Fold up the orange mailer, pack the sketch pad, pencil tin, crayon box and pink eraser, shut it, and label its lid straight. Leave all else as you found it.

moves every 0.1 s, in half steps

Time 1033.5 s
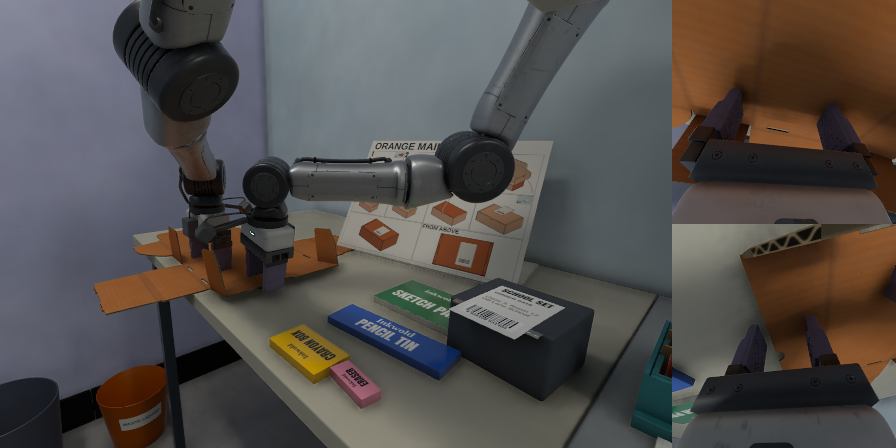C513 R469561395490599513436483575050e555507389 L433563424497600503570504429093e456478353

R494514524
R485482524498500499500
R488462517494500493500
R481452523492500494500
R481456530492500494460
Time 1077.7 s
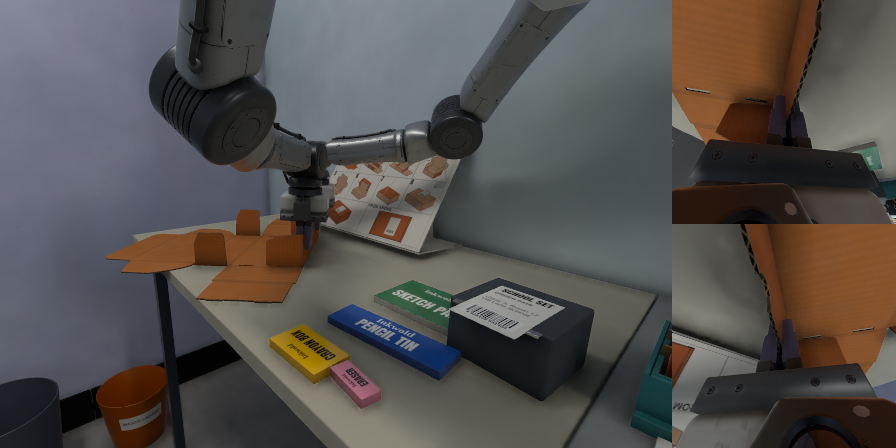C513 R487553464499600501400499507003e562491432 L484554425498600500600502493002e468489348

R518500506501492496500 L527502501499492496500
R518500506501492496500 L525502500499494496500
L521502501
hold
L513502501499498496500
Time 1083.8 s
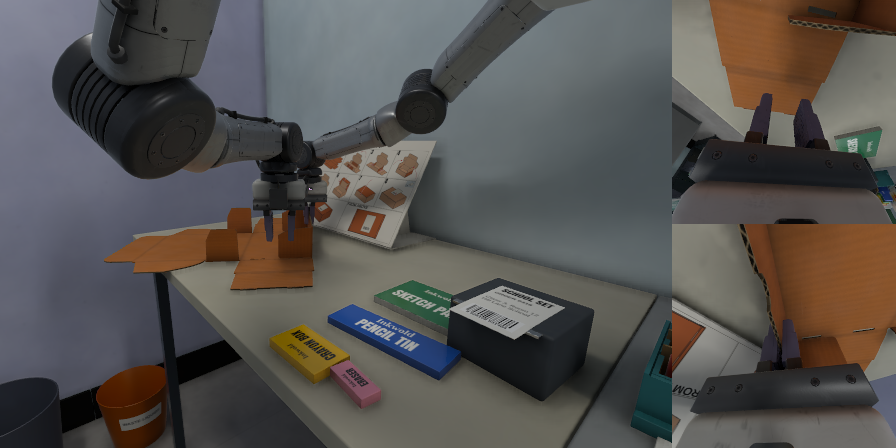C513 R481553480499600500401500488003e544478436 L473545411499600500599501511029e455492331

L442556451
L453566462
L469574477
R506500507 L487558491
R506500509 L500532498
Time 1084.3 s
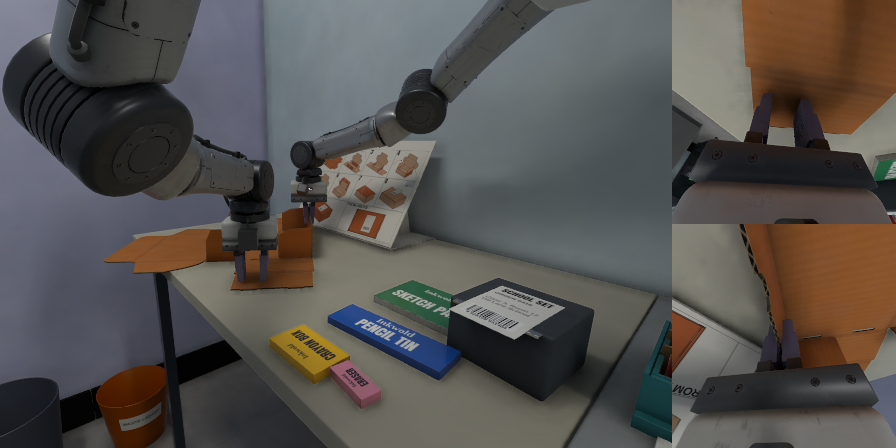C513 R481553480499600501401500488003e544478436 L461563401500600499599500511029e453495323

L506516500
L510516500500498500500
R509500510503500497500 L521516501
R513500511503498497500 L530516503500496500500
R516500513 L537518501e511506503
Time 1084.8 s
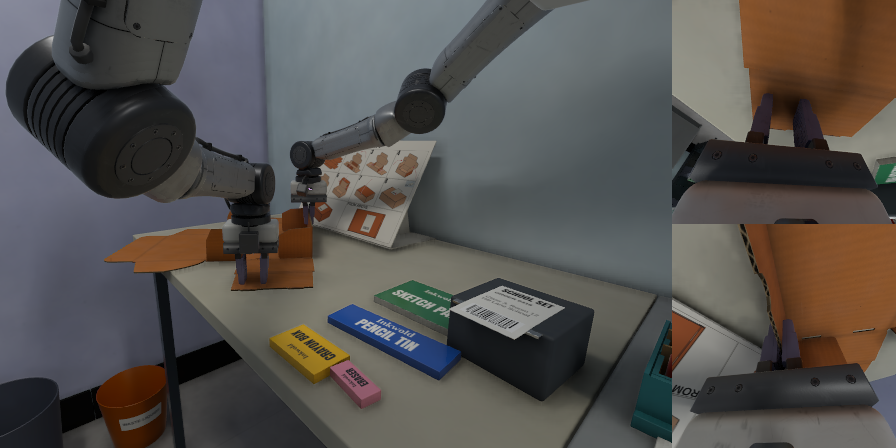C513 R481553480500600500401500488003e545478436 L462563401499600500599501512027e454495324

R517500512502496500500 L539518500500494498500
R517500512502494500500 L543518499
R519500512503494497500 L548518500499496496500
R519500512503492497500 L549518498501496496500
R521500511503492497500 L549518498
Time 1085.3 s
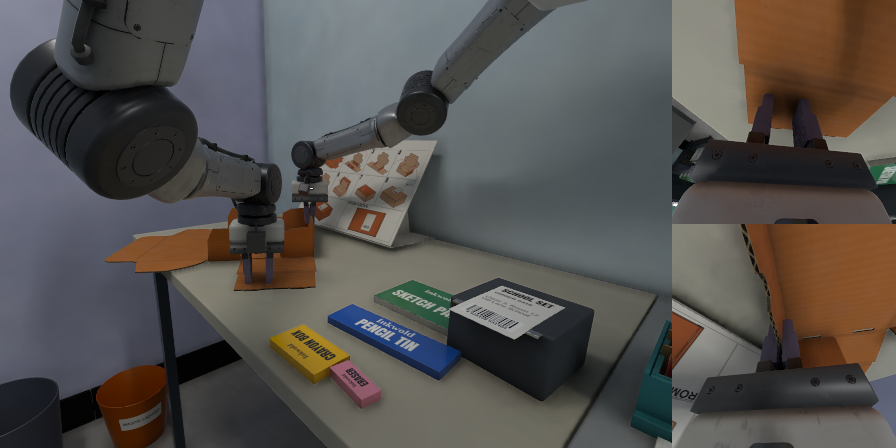C513 R482553481499600500401499486003e546479436 L465563401499600500599501516027e455496324

R521500511503492497500 L547518499500496498500
R522500513505492495500 L545518499
R521500511505492495500 L543518498500496498500
R521500509503490495500 L541518498500496498500
R521500509 L543518498500496498500
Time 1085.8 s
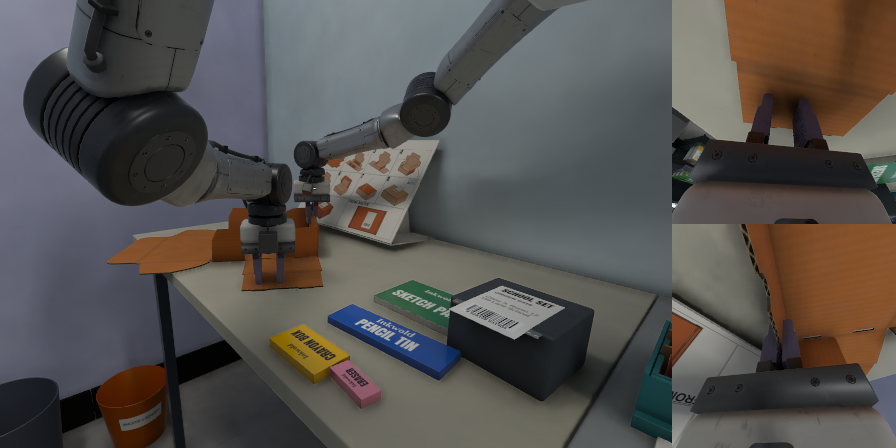C513 R483553481499600500401499483003e548479437 L469563401499600500598501519027e457497324

R521500509503490495500 L543518498500496498500
R523500509503490495500 L543518498500496498500
R523500509503490497500 L543518498500496498500
R523500509503490495500 L541518498500496498500
R521500509505490495500 L543518498500496498500
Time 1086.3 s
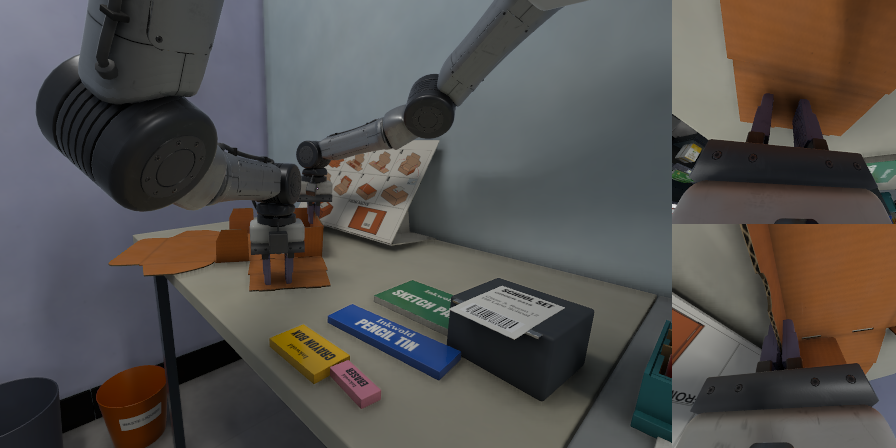C513 R484553481498600500402498480003e550480437 L473563401499600500597501522027e459498324

R521500509505490495500 L541518498500496498500
R521500511503488495500 L541518498500496498500
R521500509 L534518498
hold
hold
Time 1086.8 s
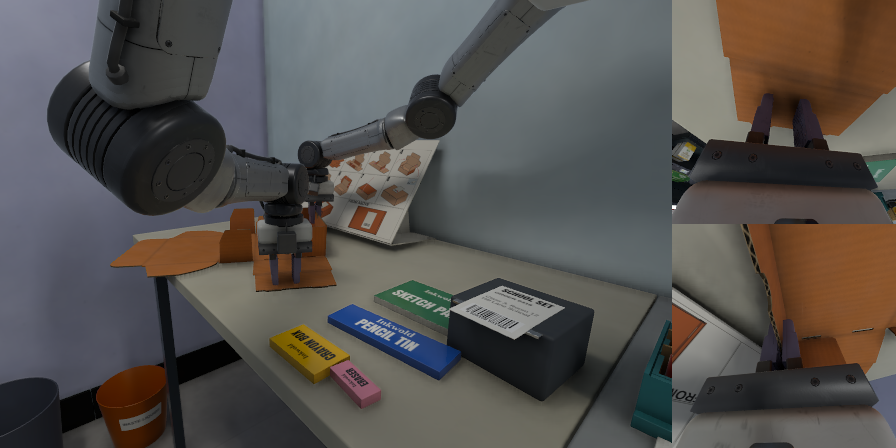C513 R485553482498600500402498478003e551480438 L477563401499600500597501525027e461499324

hold
hold
R513500509503496495500 L529518501500504498500
R508500508503498495500 L534518506500506498500
R508500508 L541520506
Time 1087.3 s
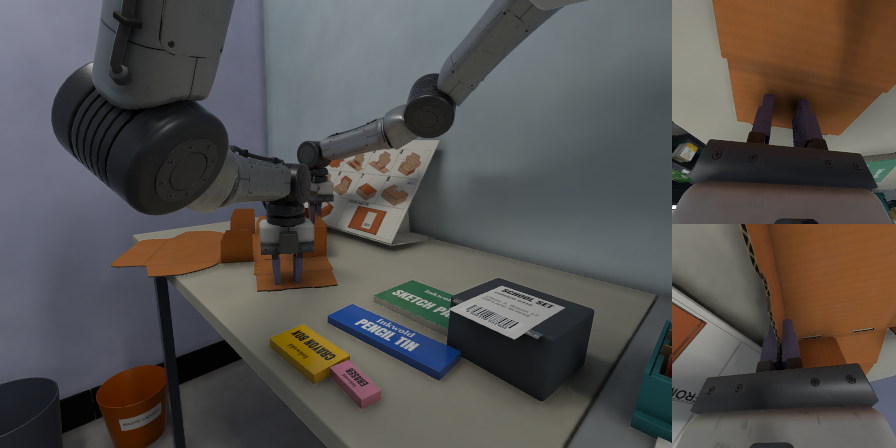C513 R485553482499600500402499479003e550480438 L477563402499600500597501523026e461499324

R511500510503496497500 L545520505500502498500
R513500509503496497500 L544520503500498498500
R514500507503496497500 L539520500
L546520501500496498500
R516500506502494500500 L550520502
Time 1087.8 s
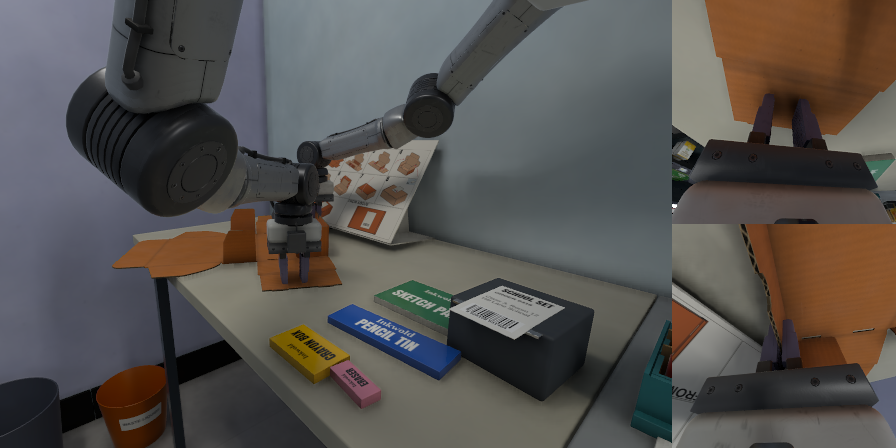C513 R485553482500600501403500477003e550480438 L481563402498600500597502526026e463500325

R518500508502492500500 L554520503501498496500
L554520503501498496500
R519500510503490497500 L554520503501496496500
R521500509 L552520503
R521500511503490495500 L554520503500496498500
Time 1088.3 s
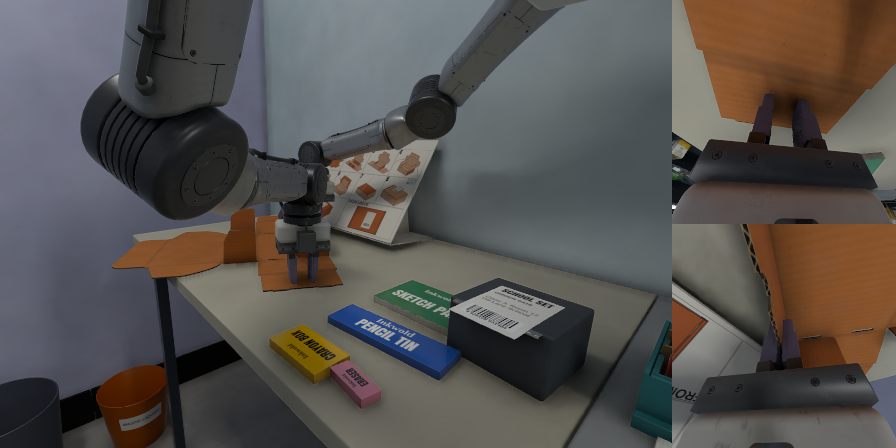C513 R486553482498600500403498475003e551480438 L485563403498600500596502528025e466500326

R523500511503488495500 L555520505500496498500
R524500513 L557520506501496496500
R526500512505488495500 L557520506501496496500
R526500512505488495500 L557520506
R528500514505488495500 L555520507501496496500
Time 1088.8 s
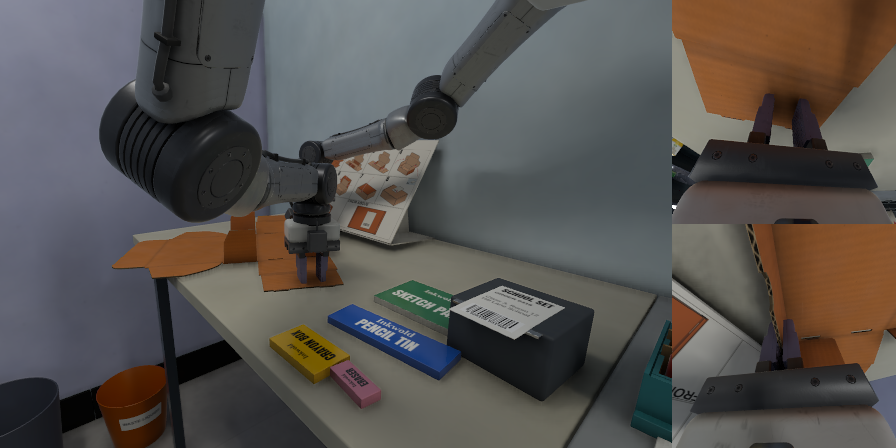C513 R486553482497600500404498473004e552481438 L489563404498600500595502531025e469501327

R528500514505488495500 L555520507
R528500514504488493500 L553520505501498496500
L549520504
R526500512504490493500 L542520504
hold
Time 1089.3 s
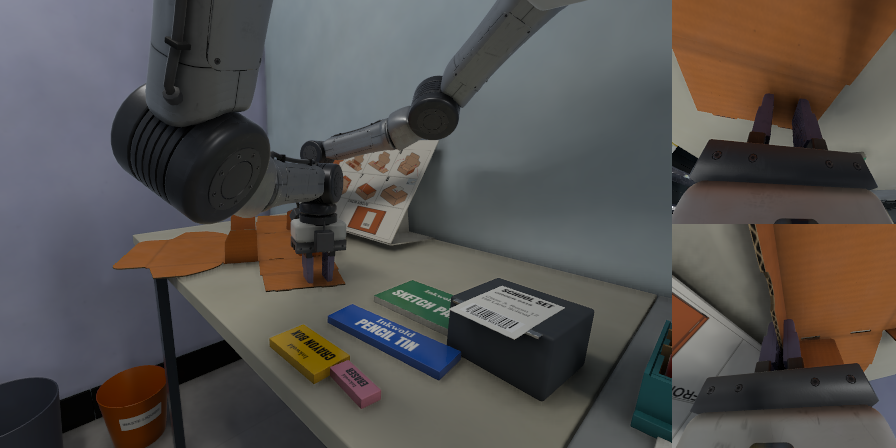C513 R486553482497600500404497471004e553481439 L492563404499600500595501532026e471502328

L538520503
R526502514
R525502516504492493500 L532520504
R523500519504496493500 L530520505
R520500524 L526520506
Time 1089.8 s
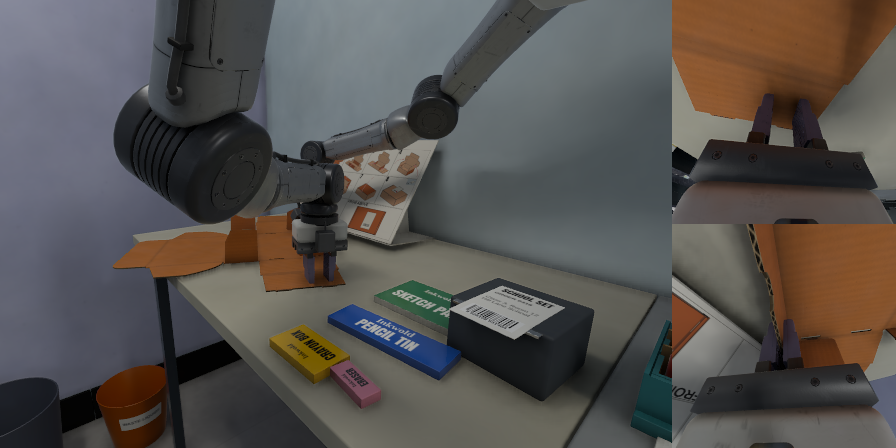C513 R486553482497600499404497472004e552480439 L492563404499600500595501532027e471502328

R519500526506496492500 L524520506
R517500529506496492500 L521518509
R516500531507498494500 L519518510
R518500531
hold
hold
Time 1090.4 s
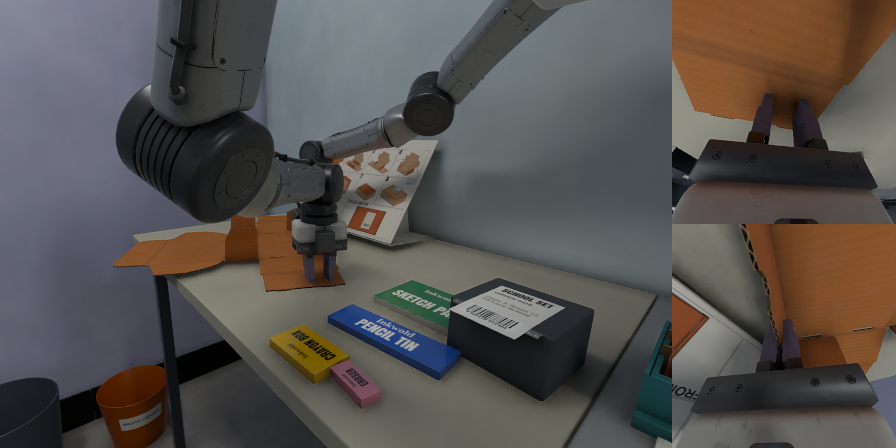C513 R486553483498600499403498475003e550479439 L492563404499600500595501532027e471501329

R517496529
R517492529511494495500
R519488526514494497500
R519484526516494496500
R518482524514494497500
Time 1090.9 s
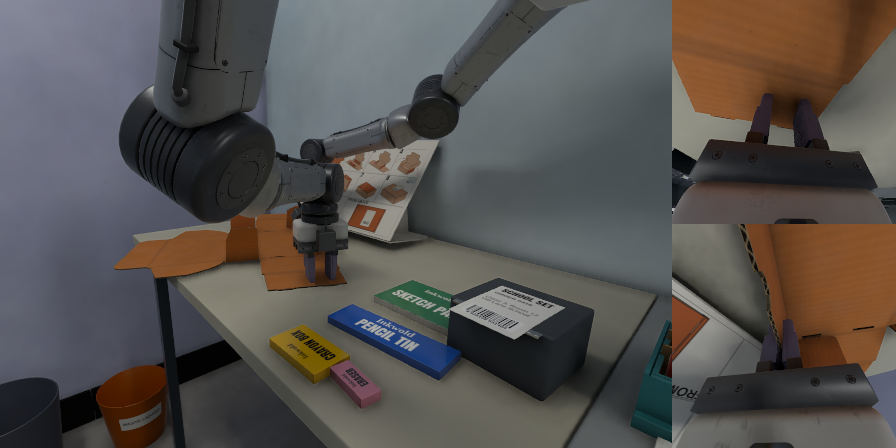C513 R486551484497600502404497474003e552480439 L493563405500600500595500532029e471502329

R518484522513496495500
L513518501500500500500
hold
hold
hold
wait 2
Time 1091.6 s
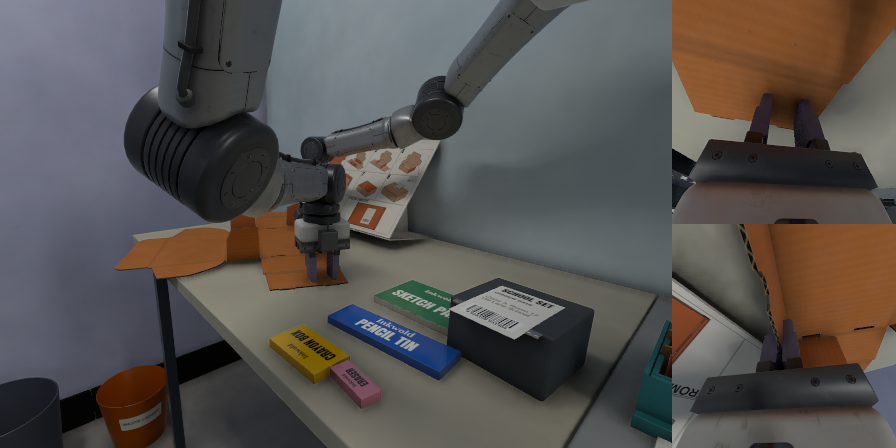C513 R486550484496600504404497473003e554481439 L494563406500600500594500533029e471502329

R517496518
hold
hold
hold
hold
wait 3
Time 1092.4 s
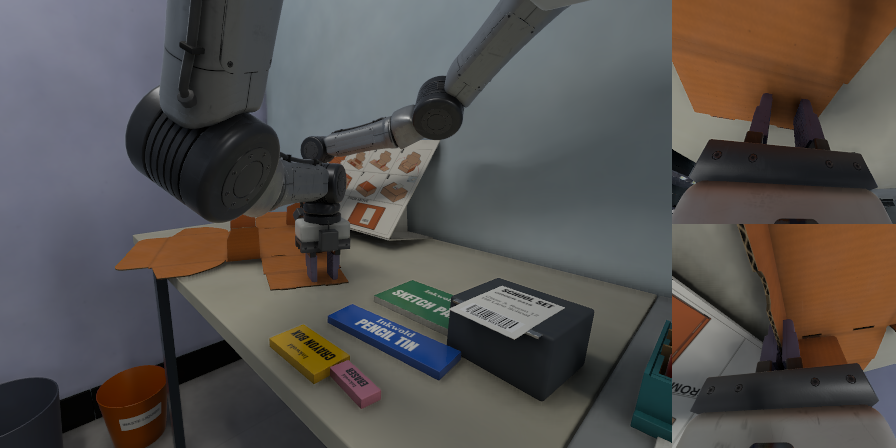C513 R486550484496600505404497473003e554481439 L494563406500600501594500533029e472502329

hold
R519498518507496494500 L511518495498500500500
L516518496
R519496518 L519518495498498500500
R521496517508494492500 L522518497
L524518498500496498500
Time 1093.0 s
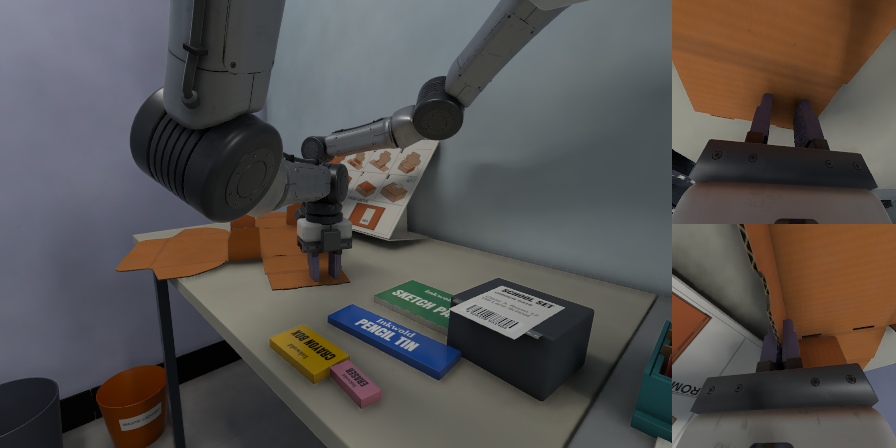C513 R486550484496600505404497472003e555481439 L495563406499600500594500534028e473502330

R521496517507494494500 L526518498
R519496518507492494500 L526518498
R519496518 L529518499500498500500
R519494518 L529518499500496500500
R519494518507492494500 L529518499
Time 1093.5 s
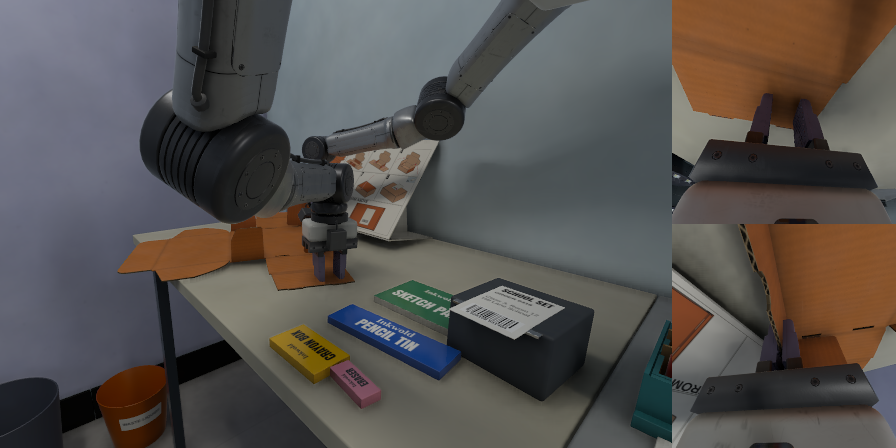C513 R487550484496600505405497470003e556481440 L497563407500600500593500537028e474502330

hold
hold
hold
hold
hold
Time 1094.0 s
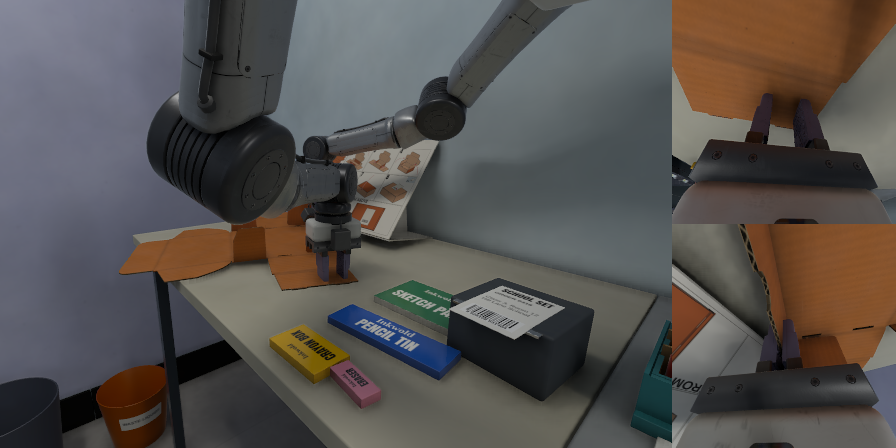C513 R487550485495600505405497469003e556481440 L499563407500600500593500538029e475502331

hold
hold
hold
hold
hold
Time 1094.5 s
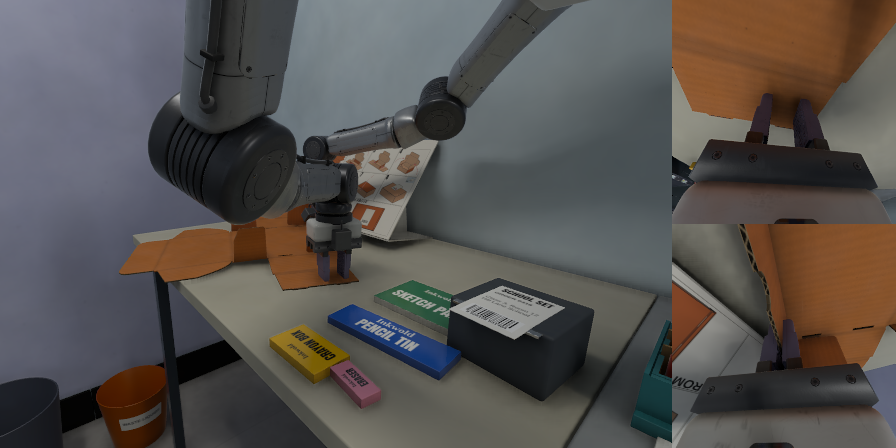C513 R487550485495600505405497468003e556481440 L499563407500600501593500538029e475502331

hold
hold
hold
hold
R517496516506496492500 L513518495498500500500
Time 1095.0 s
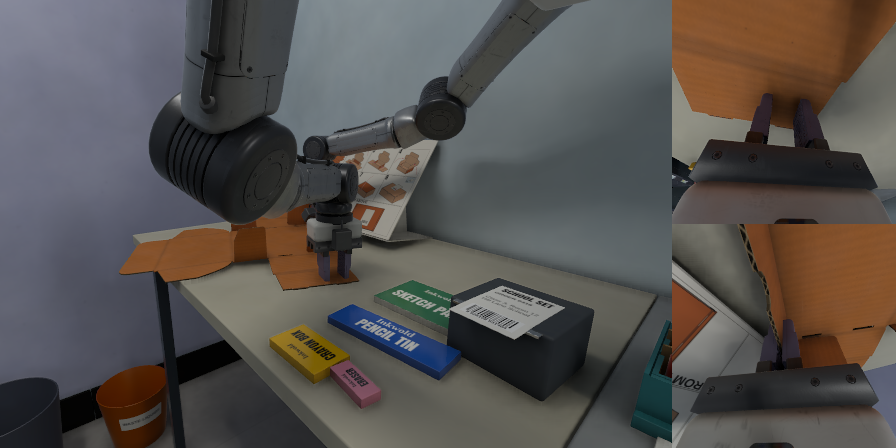C513 R487550485495600505405497468003e556481440 L499563407500600501593500538029e476502331

R519496518506494492500 L520518497498498500500
L524518498498496499500
R521496519507492494500 L527518499500496498500
L529518501500496500500
R521496519507492494500 L529518501500496500500
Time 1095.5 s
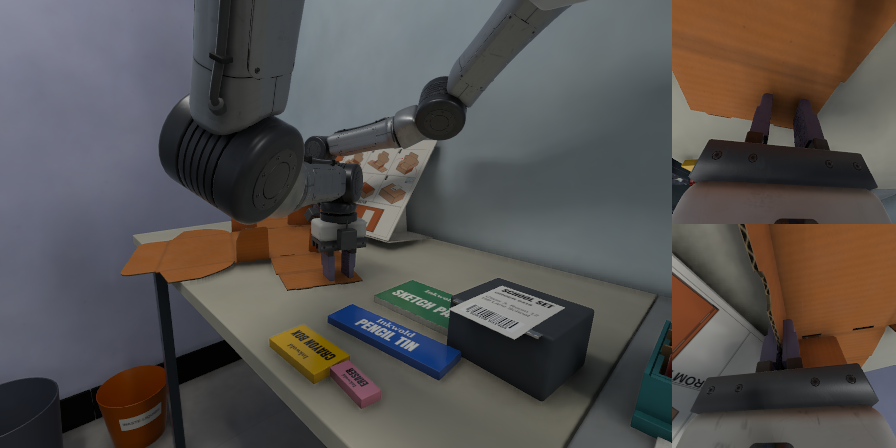C513 R488550485495600504406497466003e556481440 L502563408500600500592500540028e478503332

R521494519509492494500 L532518502500496500500
R522494521509492494500 L530518503500496500500
R522494521507490494500 L532518502500496500500e512502505
L532518504500494500500
R520494522509490494500 L532518504
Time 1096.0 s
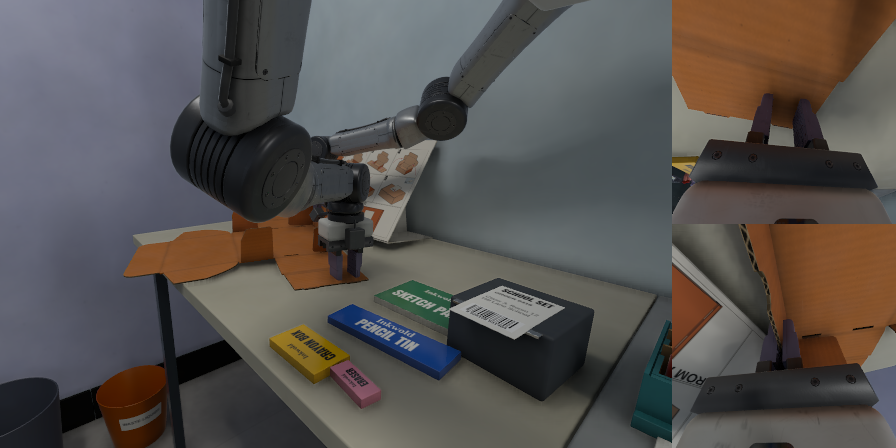C513 R489550485495600504407497463003e557481441 L505563409500600500590500543028e479503333

R520494522 L532518504500496500500
R520494524509490494500 L531518507500496500500
R520492524 L531518507500496500500
R520492524509490494500 L531518507500496500500
R520492524 L531518507500496500500
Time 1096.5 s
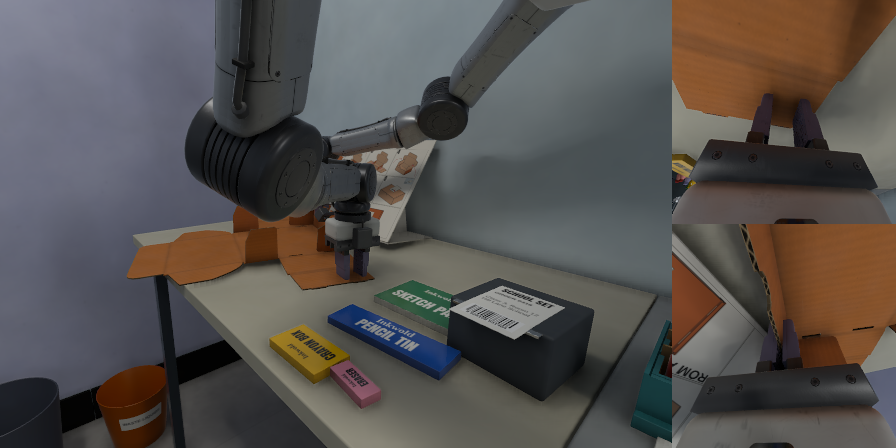C513 R489550486495600504408497461003e558481441 L508563410500600500589500546028e482503335

L526518506
L522518505500498500500
hold
L517518502
hold
